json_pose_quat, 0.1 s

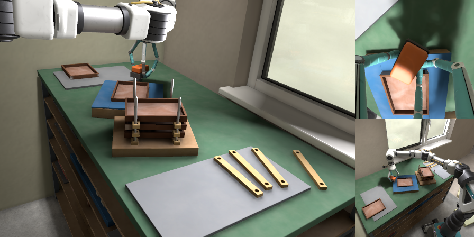R 628 -464 878, -3 6 -100, -54 -84 -3, 36, tips 0 -42 199, 6 15 194, -4 15 194. Base. Camera -606 -572 1290, 90 -4 -44, -1 -100 8
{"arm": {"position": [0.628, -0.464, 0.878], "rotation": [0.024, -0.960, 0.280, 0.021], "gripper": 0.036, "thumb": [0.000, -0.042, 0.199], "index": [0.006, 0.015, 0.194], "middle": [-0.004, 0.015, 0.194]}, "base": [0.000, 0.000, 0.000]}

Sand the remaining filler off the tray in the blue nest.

{"arm": {"position": [0.634, -0.435, 0.866], "rotation": [0.014, -0.975, 0.221, 0.021], "gripper": 0.021, "thumb": [0.000, -0.009, 0.191], "index": [-0.008, -0.005, 0.186], "middle": [0.009, -0.005, 0.186]}, "base": [0.000, 0.000, 0.001]}
